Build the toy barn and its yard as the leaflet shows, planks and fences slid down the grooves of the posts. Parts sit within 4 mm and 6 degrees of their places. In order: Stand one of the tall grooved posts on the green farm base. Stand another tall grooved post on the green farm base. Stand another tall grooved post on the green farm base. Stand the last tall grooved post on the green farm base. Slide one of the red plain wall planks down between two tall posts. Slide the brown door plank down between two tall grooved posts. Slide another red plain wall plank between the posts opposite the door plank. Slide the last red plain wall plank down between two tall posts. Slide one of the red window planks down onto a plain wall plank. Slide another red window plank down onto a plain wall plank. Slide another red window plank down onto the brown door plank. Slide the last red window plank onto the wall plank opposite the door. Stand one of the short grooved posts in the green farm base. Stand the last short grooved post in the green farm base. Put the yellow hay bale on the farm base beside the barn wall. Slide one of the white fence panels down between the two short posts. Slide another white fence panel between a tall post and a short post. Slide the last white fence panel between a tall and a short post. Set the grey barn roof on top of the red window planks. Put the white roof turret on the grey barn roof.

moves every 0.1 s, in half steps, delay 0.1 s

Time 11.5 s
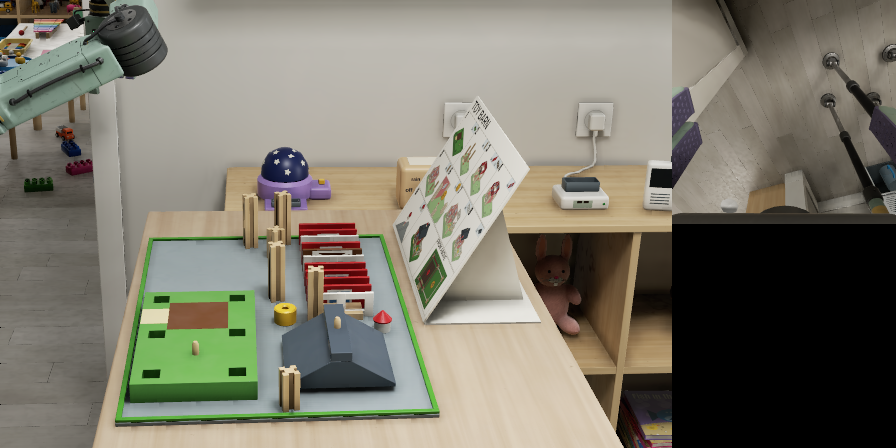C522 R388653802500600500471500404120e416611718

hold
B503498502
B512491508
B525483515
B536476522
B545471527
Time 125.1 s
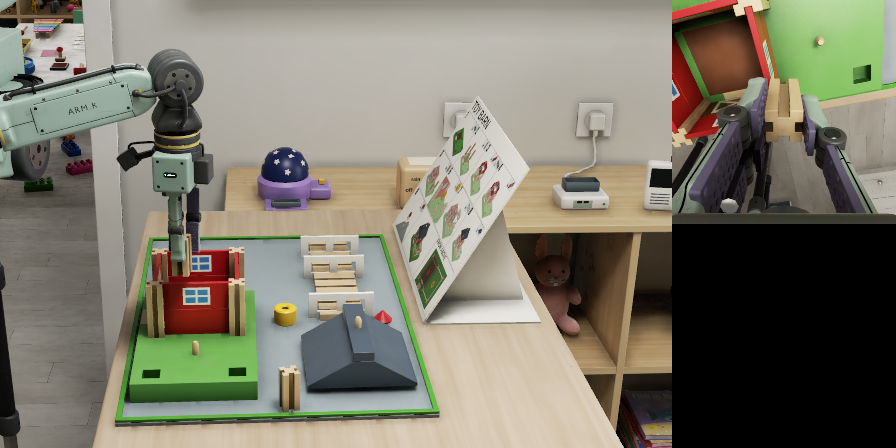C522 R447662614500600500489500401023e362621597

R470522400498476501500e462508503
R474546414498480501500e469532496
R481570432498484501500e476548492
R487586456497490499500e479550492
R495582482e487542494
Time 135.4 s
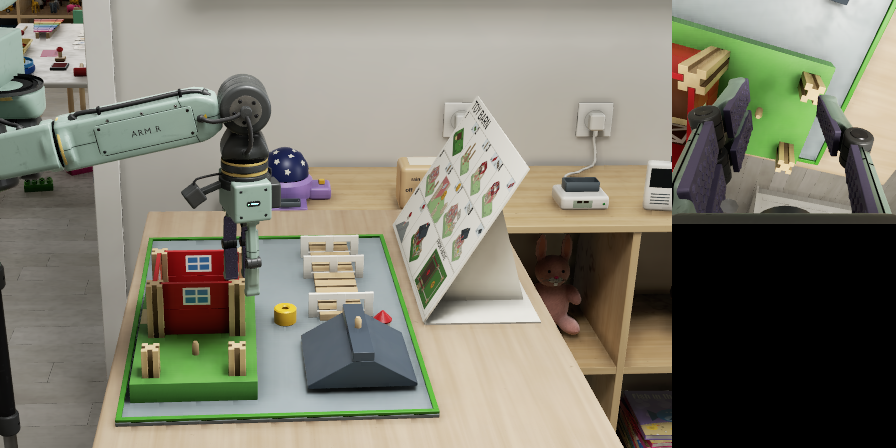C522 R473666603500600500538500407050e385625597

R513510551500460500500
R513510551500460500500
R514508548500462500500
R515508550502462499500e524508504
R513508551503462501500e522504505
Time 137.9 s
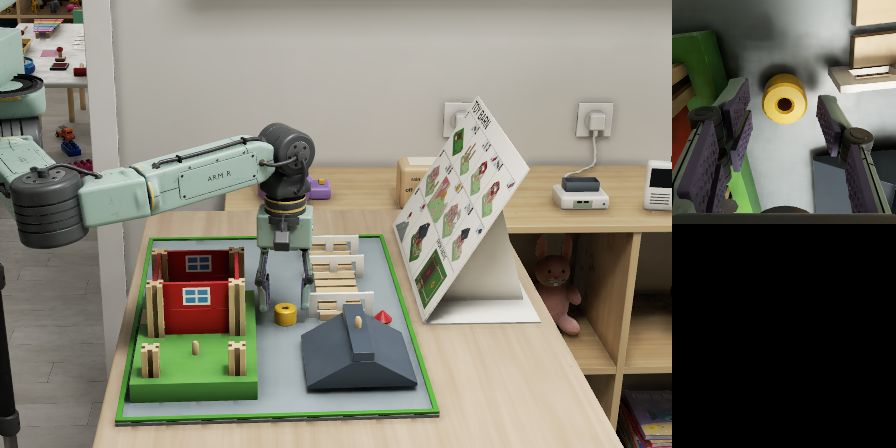C522 R484697646500600500600500497050e406643601

R500518500
hold
R500500500
hold
R500500500500500500460
R500500500500500500460
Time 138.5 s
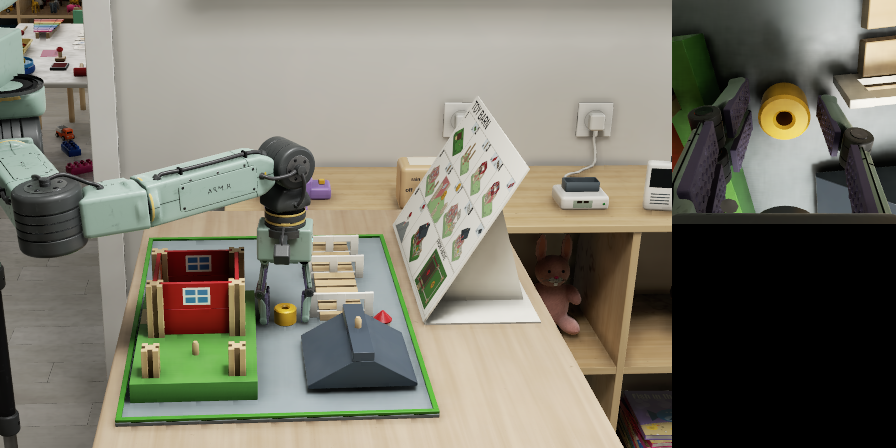C522 R484701646500600500600500497050e406645601

R500500500500500500460
R500500500500500500460
R500500500500500500461
hold
hold
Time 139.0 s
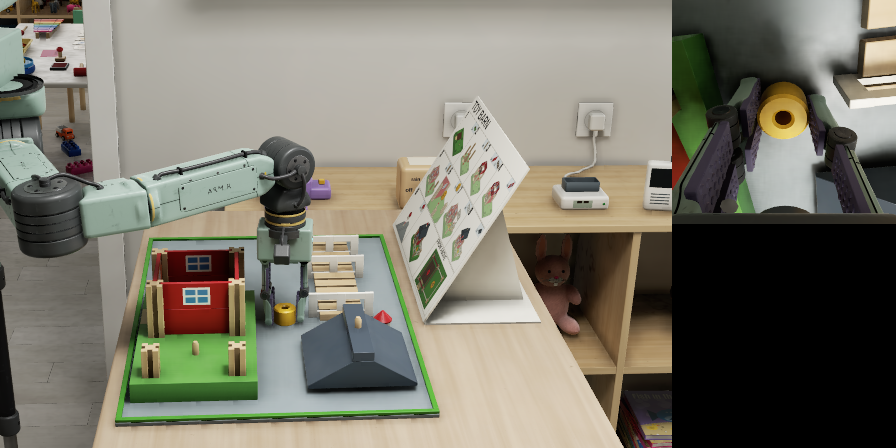C522 R484701646500600500600500497034e406645601

hold
R500496500
R500480500
R500458500e501474502
R500442500e498466501
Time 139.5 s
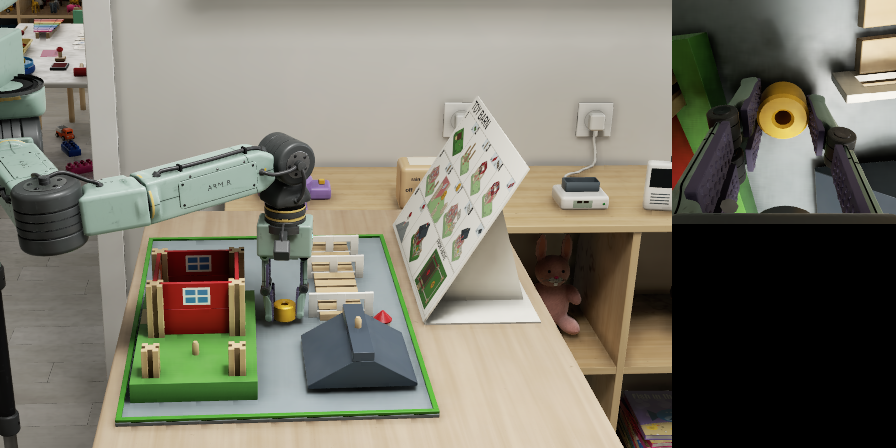C522 R484698646500600500600500497033e406645601

R499432498e499464503
R495420492500504500500e494460502
R487410480500508500500e486456500
R473416460500518500500e461440494
R460432445501526502500e440434491
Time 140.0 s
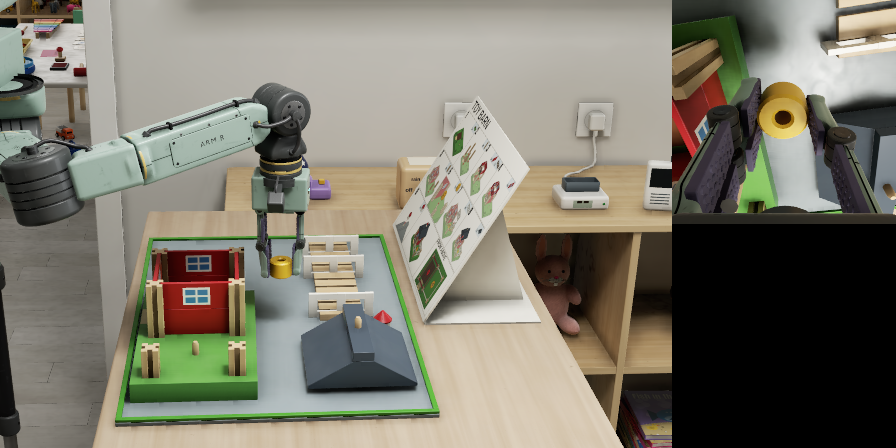C522 R482678643500600500600500493033e405634601

R450454432501532502500e428452486
R444476426500534500500e423482482
R445490424500534500500e423496482
R445494424500536500500e428500486
R445496424499536503500e430500490
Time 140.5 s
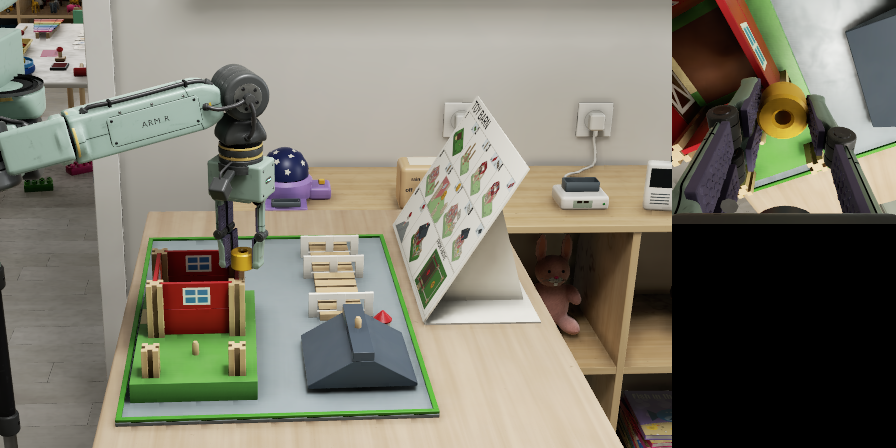C522 R468668624501600500593499463033e385625597

R444504422499536503500e429502493
R447526427498532501500e432512493
R454550439500528500500e442522494
R471568462500518500500
R488570481498508501500
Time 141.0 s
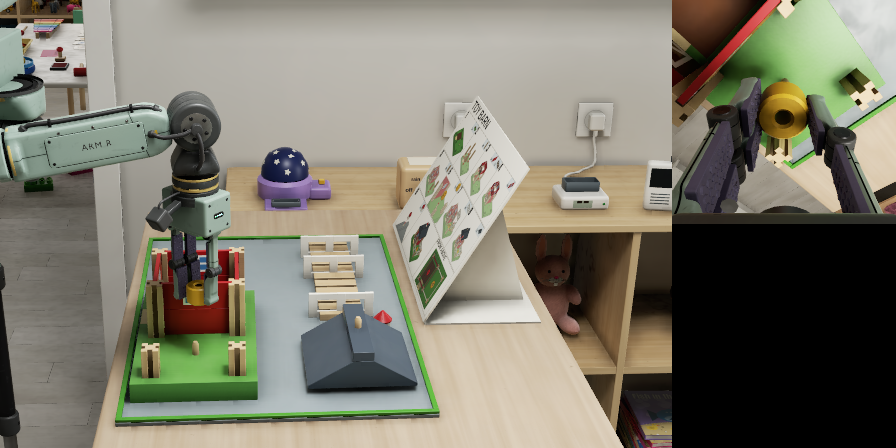C522 R455675606500600501578500437033e367627595

R497562495498504501500
R499544498
R500520500
R500506500
hold
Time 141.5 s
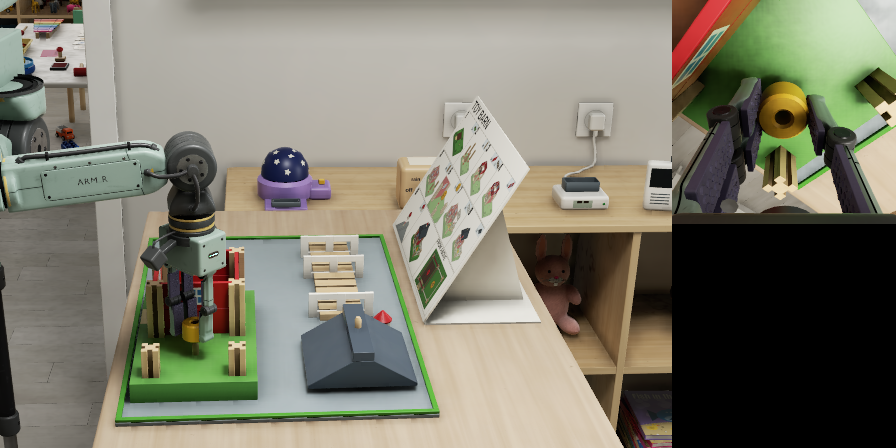C522 R454687604500600500576500435033e365635594

hold
R500506500
R499512498
R499520498e497504499
R500524500e497506499
R501524502e502510499
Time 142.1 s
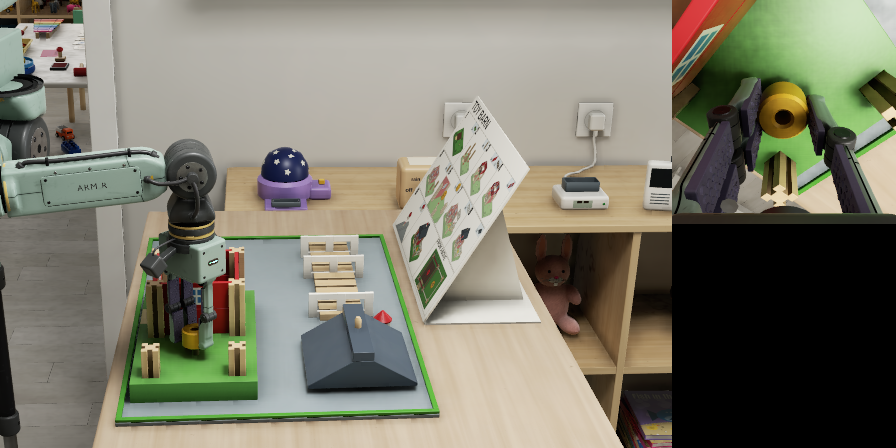C522 R454690604500600500576500435033e364636594

R500522500e499512498
R500512500e494506499
R500504500
hold
hold
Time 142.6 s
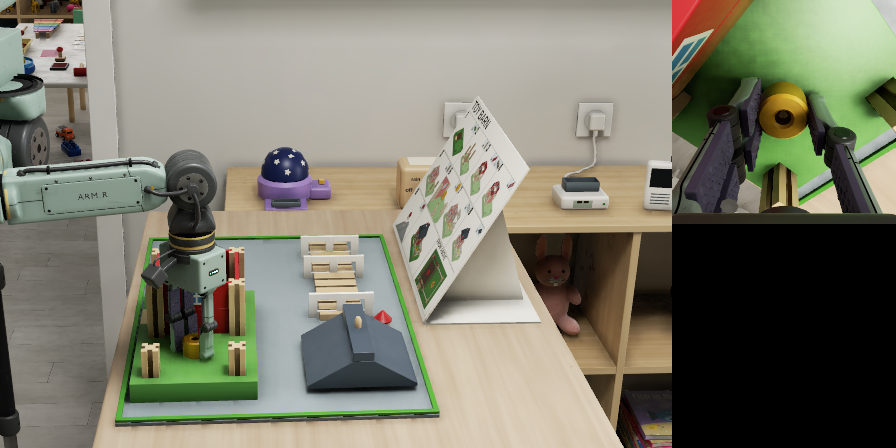C522 R454694604500600500576500435033e364637593

R500504500500500500517
hold
hold
R500498500
hold
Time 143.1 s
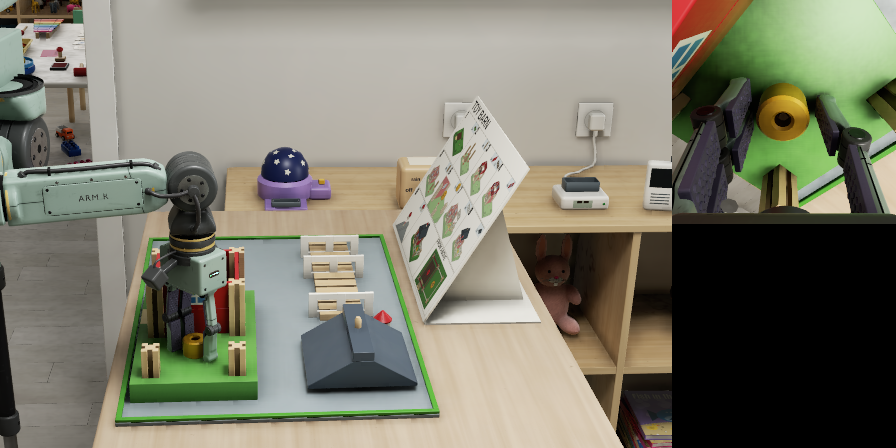C522 R454694604500600500576500435050e364638593

hold
R500488500
R500468500
R500450500
R500438500e500468504
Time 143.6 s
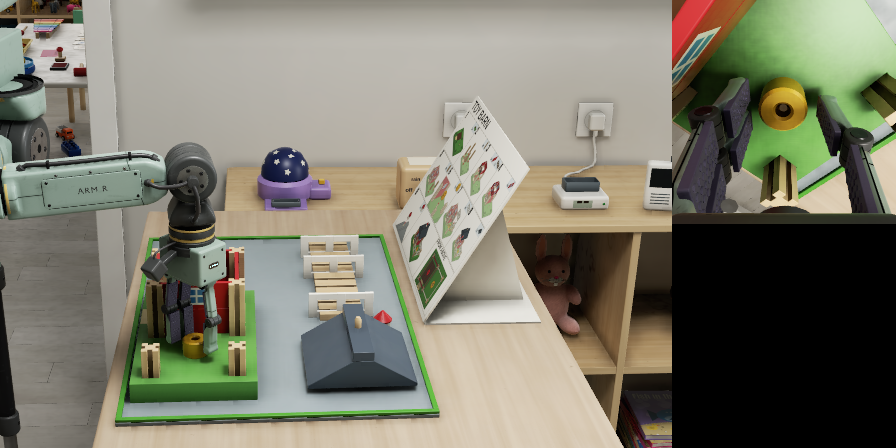C522 R454690604500600500576500435050e364636594

R501430502e502462506
R501424502e507460507
R511422510500504500500e517460508
R528418525500512500500e534450512
R547436544500520500500
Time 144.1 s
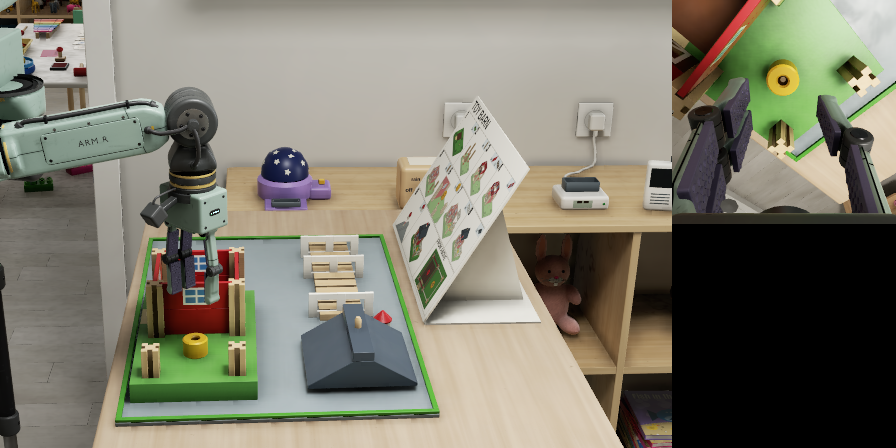C522 R455670606500600500575500434050e366626595

R564470561500530500500
R571504568500534500500
R573522570500532500500e578488515
R573530570502532499500e578490519
R571532568502534499500e577498520
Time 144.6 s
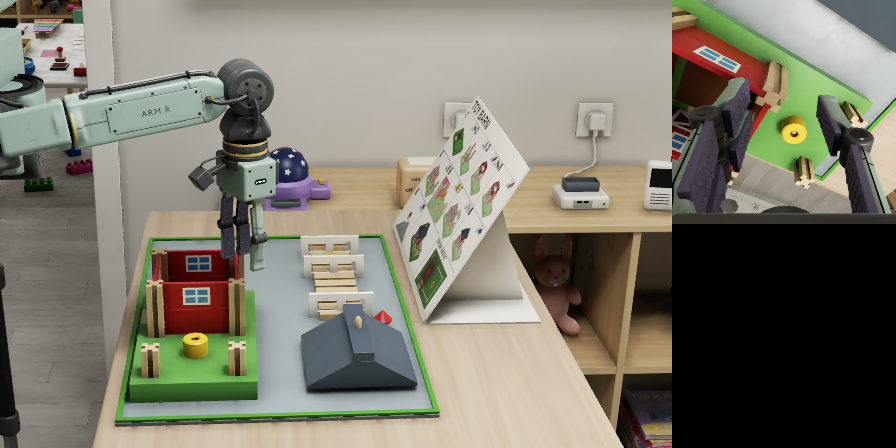C522 R473666622499600500554500416050e385619599

R573534570500534500500e581502524
R571534568499532498500e579502528
R573532570499532498500e578504534
R571532568501532497500e577508536
R566540563501530497500e572514535
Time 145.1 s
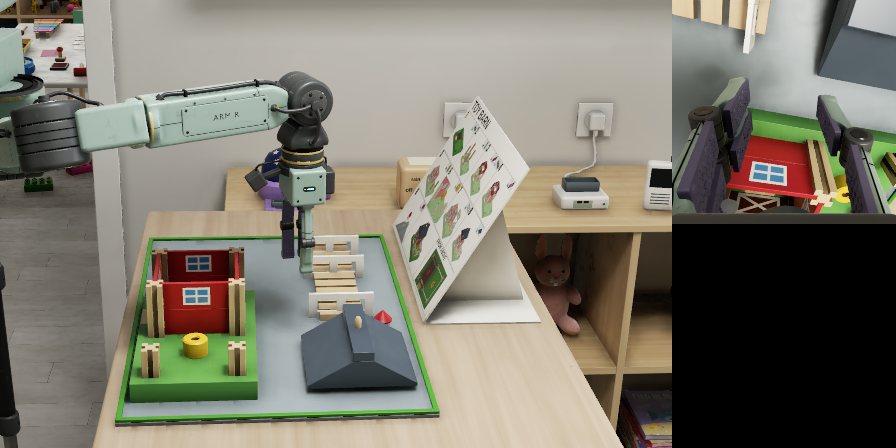C522 R493675641499600500525500403050e407619606

R555556553500526500500e560522531
R538562538500518500500
R517554515501508497500
R504536502501502497500
R499516498
